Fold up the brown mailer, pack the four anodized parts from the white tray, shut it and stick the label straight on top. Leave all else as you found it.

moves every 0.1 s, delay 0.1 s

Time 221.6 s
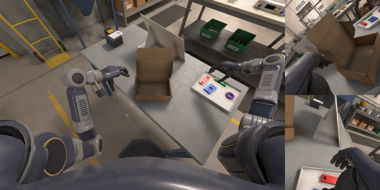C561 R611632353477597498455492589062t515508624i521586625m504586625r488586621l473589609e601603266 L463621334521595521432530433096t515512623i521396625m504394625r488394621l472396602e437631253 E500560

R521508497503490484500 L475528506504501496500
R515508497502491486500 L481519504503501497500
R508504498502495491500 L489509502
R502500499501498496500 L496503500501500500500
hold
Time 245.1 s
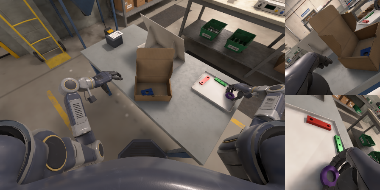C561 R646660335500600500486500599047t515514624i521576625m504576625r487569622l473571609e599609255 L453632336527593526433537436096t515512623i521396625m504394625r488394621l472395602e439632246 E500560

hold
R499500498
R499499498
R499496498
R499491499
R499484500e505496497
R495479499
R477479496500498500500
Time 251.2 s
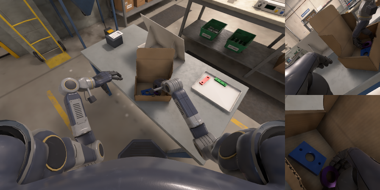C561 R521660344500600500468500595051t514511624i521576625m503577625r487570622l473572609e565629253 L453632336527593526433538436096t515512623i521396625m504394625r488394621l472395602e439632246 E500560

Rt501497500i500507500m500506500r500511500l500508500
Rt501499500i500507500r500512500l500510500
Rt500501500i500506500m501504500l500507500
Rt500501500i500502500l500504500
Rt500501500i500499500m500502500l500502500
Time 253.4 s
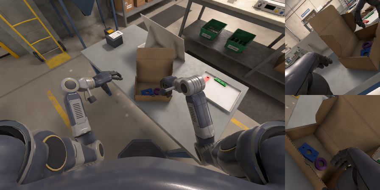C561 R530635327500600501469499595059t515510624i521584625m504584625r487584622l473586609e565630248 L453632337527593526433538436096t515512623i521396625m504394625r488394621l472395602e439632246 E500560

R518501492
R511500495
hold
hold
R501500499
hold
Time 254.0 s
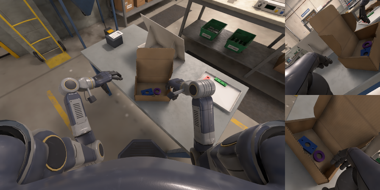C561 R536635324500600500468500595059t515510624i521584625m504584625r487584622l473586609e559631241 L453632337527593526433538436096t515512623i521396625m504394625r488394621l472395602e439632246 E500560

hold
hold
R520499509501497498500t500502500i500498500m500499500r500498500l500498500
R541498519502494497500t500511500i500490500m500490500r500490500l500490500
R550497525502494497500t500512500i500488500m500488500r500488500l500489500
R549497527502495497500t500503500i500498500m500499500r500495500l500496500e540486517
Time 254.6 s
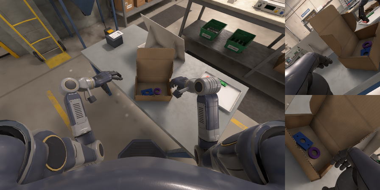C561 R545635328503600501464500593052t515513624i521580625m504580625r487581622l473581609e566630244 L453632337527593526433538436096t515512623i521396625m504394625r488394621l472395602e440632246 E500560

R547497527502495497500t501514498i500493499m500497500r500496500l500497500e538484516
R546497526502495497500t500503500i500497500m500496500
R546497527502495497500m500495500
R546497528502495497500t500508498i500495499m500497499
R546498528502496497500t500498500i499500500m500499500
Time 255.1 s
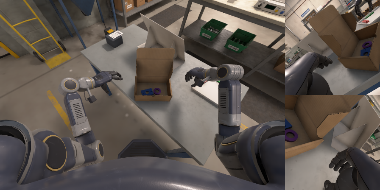C561 R571633343508600504455499589032t515524624i521571625m504571625r487572622l473574609e584621253 L453631336527593526433538436096t515512623i521396625m504394625r488394621l472395602e439632246 E500560

R546498527502496497500i500501500
R546498527502495497500m500501501
R546498527503495497500e520475520
R545499528503495497500
R545500527502495497500
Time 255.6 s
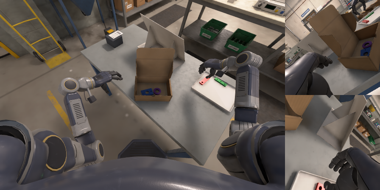C561 R597633359512599508447499585033t515523624i521570625m504571626r487571622l473574609e596609264 L453631336527593526433538436096t515512623i521396625m504394625r488394621l472395602e439632246 E500560

R541500526502495496500
R537501523502495496500
R528504517502496497500
R519505511502497497500
R509503504501498498500
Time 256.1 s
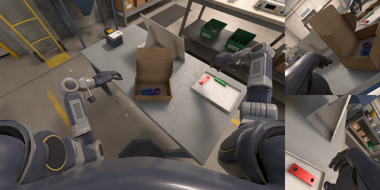C561 R618634373516598513439500579033t515523624i521570625m504571626r487571622l473574609e600595277 L453631336527593526433537436096t515512623i521396625m504394625r488394621l472395602e439632246 E500560

R502500500501499499500
hold
hold
hold
hold
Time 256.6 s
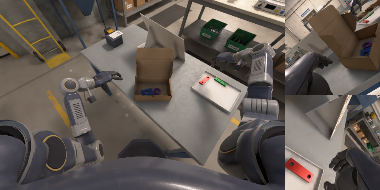C561 R621635374517597514438500578033t515523624i521570625m504571626r487571622l473574609e600593279 L453631336527593526433537436096t515512623i521396625m504394625r488394621l472395602e439632246 E500560

hold
hold
hold
hold
hold
hold
hold
R499499499
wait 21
R492518493499500501500
R485536488497500503500
R484545486497500504500
R487542488498500503500e492515494
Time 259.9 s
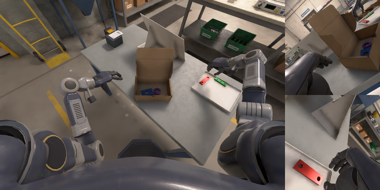C561 R617645371514598511438500578033t515523624i521570625m504571626r487571622l473574609e598597277 L453631336527593526433537436096t515512623i521396625m504394625r488394621l472395602e439632246 E500560

R492533492
R497520497
R498512499500500500500
R499508499
R499504499
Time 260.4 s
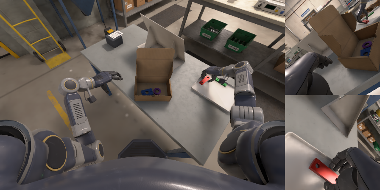C561 R614659369512599510438500578033t515523624i521570625m504571626r487571622l473574609e595602276 L453632336527593526433537436096t515512623i521396625m504394625r488394621l472395602e439632246 E500560

hold
Ri500501501
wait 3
Rt500502500i500498500m500497499r500497500l500498500
Rt500504500i500495500m500494500r500494500l500495500
Ri500495500r500494500
Rt500504500i500494500m500495500r500494500l500495500
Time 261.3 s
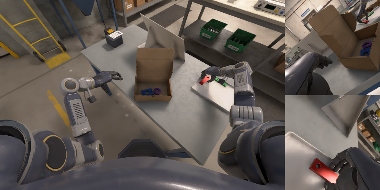C561 R614660369512599510438500578029t515524624i521569626m504568625r487568622l473571609e595603276 L453632336527593526433538436096t515512623i521396625m504394625r488394621l472395602e439632246 E500560

Rt500499501i500494500m500499500r500494500l500495500
Rt500498500i500496499r500494500l500495500
Rt500507498i500496498m500497499r500497500l500495500
Rt501517495i500493497m500495498
Rt502524493i500490497m500494498r500497499
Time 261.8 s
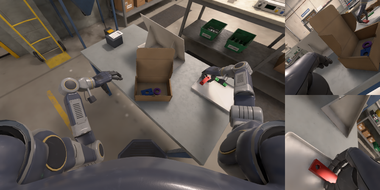C561 R614660369512599510438500578026t515524624i521564625m504565625r487560622l473563609e595603276 L453632336527593526433538436096t515512623i521396625m504394625r488394621l472395602e439632246 E500560

Rt502522494
Rr501496498
R500501498t501520494i499489497m501494498
hold
hold
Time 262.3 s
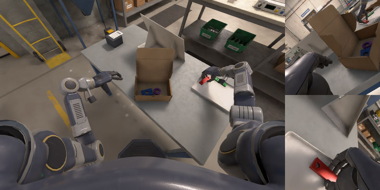C561 R614660369512599510438500578023t516527624i521565625m504564625r488560621l473562609e595603276 L453632336527593526433538436096t515512623i521396625m504394625r488394621l472395602e439632246 E500560

hold
R500498499r500498499
R500494499
R500487499
R499480498
R489479493500505500500
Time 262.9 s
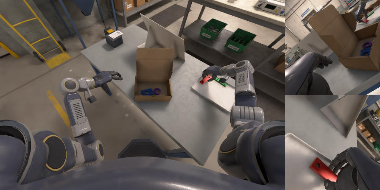C561 R614657369512599510438500578023t516527624i521565625m504564625r488560621l473562609e595602275 L453632336527593526433537436096t515512623i521396625m504394625r488394621l472395602e439632246 E500560

R476481487500511500500
R466484481500515500500
R458485478500515500500e487526470
R453486477500515500500e483525473
R452487476500514501500e479523478
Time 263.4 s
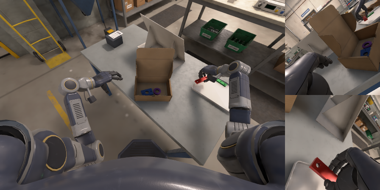C561 R598648360515599507456500590023t516527624i521565625m504564625r488560621l473562609e592613262 L453631336527593526433537436096t515512623i521396625m504394625r488394621l472395602e439632246 E500560

R453488475500514501500t499520494
R453488476500514500500
R453489476499513500500
R452490475499513500500
R452490475500513500500
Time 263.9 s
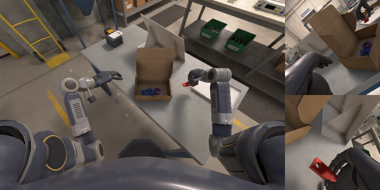C561 R573642347515599503482500598023t516527624i521565625m504565625r488560621l473562609e578625252 L453631336527593526433537436096t515512623i521396625m504394625r488394621l472395602e439632246 E500560

R452490475500513500500
R452491476499513500500e483505499
R453491476499514500500e489502504
R454491477499515500500e493501511
R455492478499516500500e496498520
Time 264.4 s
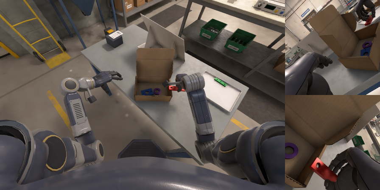C561 R548637334516599499508500600023t516527624i521565625m504565625r488560621l473562609e566629249 L453632336527593526433538436096t515512623i521396625m504394625r488394621l472395602e439632246 E500560

R455494487500513500500e500494532
R452498500e500490543
R451501511
R451502517
R451504518
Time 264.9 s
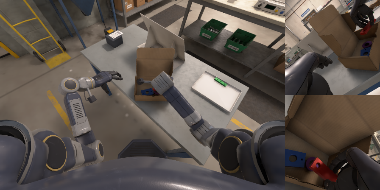C561 R522635333516599497522499598023t516527624i521565625m504565625r488560621l473562609e564625267 L453631336527593526433537436096t515512623i521396625m504394625r488394621l472395602e439632246 E500560

R451506518
R462515514
R481530507e493500501
R496536501
R503531499
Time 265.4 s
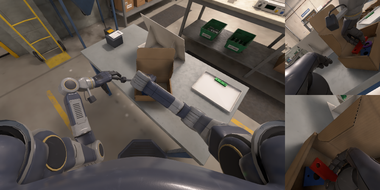C561 R504645340516599496522500598023t516527624i521565625m504565625r488560621l473562609e555620281 L453631336527593526433538436096t515512623i521396625m504394625r488394621l472395602e440632246 E500560

R504523498
R503518498t499520494m500493497r500498500
R501513499
R500509499
R500505499
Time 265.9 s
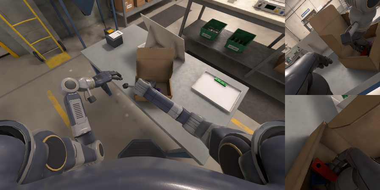C561 R504656340515599497522500598023t515527624i521565625m504565625r487560622l473562609e556623275 L453631336527593526433538436096t515512623i521396625m504394625r488394621l472395602e439632246 E500560

R501502499r500497499
hold
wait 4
Rt499510498i500494499m500497499r500498500
Rt499500500i500499500m500499500r500499500
Rt500499500i500502500m500502500r500502500l500502500
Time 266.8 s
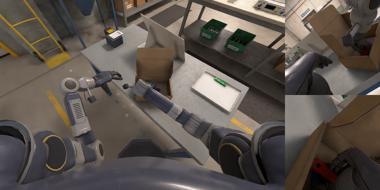C561 R504657340515599497522500598023t515526624i521565625m504564625r487560622l473562609e556624274 L453631336527593526433538436096t515512623i521396625m504394625r488394621l472395602e439632246 E500560

Rt500498500i500503500m500503500r500504500l500503500
Rt500498500i500505500m500504500r500505500l500505500
Rt500496500i500507500m500505500r500509500l500509500
Rt500497500i500508500m500504500r500509500l500509500
Rt500499500i500507500
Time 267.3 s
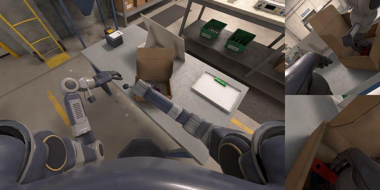C561 R504657340515599497522500598031t515522624i521568625m504569625r487566622l473568609e556624274 L453631336527593526433538436096t515512623i521396625m504394625r488394621l472395602e439632246 E500560

Rt500501500
Ri501503501
hold
Ri501501501
R500499499
R500498500
R500492500i500500501
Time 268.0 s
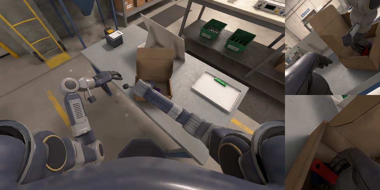C561 R504657340515599497522500598036t515522624i521574626m504571625r487572622l473574609e556624274 L453631336527593526433538436096t515512623i521396625m504394625r488394621l472395602e439632246 E500560

R500484499i500498500
R499477499
R496471500
R497468500e497488519
R502468499
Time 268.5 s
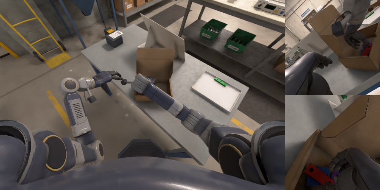C561 R503644341515599497522500598035t515522624i522572626m504571625r487572622l473574609e554620280 L453631336527593526433538436096t515512623i521396625m504394625r488394621l472395602e439632246 E500560

R515474494
R532483488
R543491484
R547495482
R545496483e518512466
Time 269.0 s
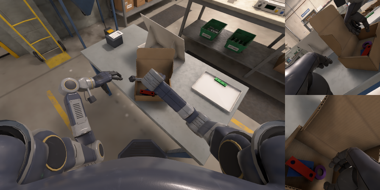C561 R517636335515599497522500598035t515522624i522572626m504571625r487572622l473574609e560622275 L453632336527593526433538436096t515512623i521396625m504394625r488394621l472395602e439632246 E500560

R540497485
R533499488
R525500491
R515499494
R506499497
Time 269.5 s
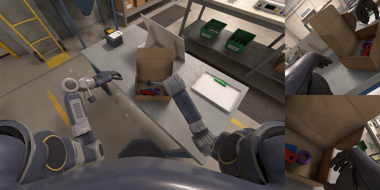C561 R535635329515599497522500598035t515522624i522572626m504571625r487572622l473574609e565628257 L453632336527593526433538436096t515512623i521396625m504394625r488394621l472395602e439632246 E500560

hold
hold
hold
R501500499
hold
R501500499
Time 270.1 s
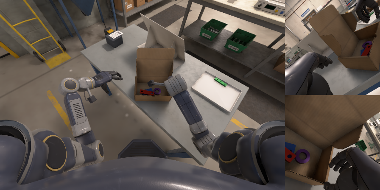C561 R536635329515599497522500598035t515522624i522572626m504571625r487572622l473574609e565629256 L453632336527593526433538436096t515512623i521396625m504394625r488394621l472395602e439632246 E500560

hold
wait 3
R523499504501505501500t500502500i499497500m500498500r500497500l499498500
R546498510501510502500t500505499i499495499
R555497513501511503500t500502500i500498500
R555497515501509502500e513497499
